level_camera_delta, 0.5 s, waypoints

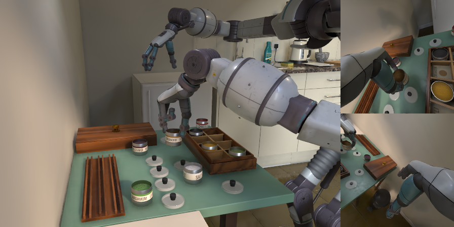R -42 143 1304, 0 100 -1, -83 -1 -56, 119, tips 21 -14 152, 30 130 154, 6 130 155. L 7 299 853, -1 100 0, 79 1 -62, 30, tips 21 -23 154, 22 -91 154, 9 -55 79. Base. Camera 1196, 0 28 96, 100 1 0

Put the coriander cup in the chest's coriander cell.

Rt500500500i500500500m500500500 L589503583500504499485t501489499i501511498m500500500 B500500500
